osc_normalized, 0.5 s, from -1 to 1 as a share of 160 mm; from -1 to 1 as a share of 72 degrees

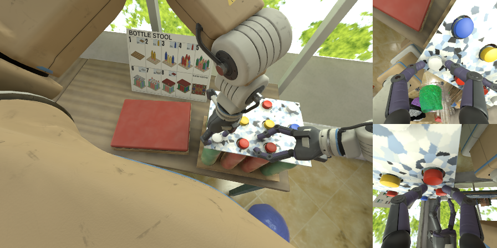R 335 -69 1037, -6 65 -76, -100 -9 -1, 29, tips 0 -23 146, 0 23 146. L 283 51 1041, 0 0 -100, 85 -53 0, 41, tips 0 29 146, 0 -28 147. Base. Head 31 61. Camera 70 32 1478, 41 25 -88, 52 -86 0

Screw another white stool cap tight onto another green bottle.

[0.000, 0.000, 0.000, 0.000, 0.000, 0.000, 0.40, 0.000, 0.000, 0.000, 0.000, 0.002, 0.011, 0.005, 0.000, 0.002, 0.000, 0.000, 0.761, 0.34, 0.000, 0.000, 0.000, 0.000, 0.000, 0.000, 0.000, 0.000, 0.000, 0.000, 0.000]
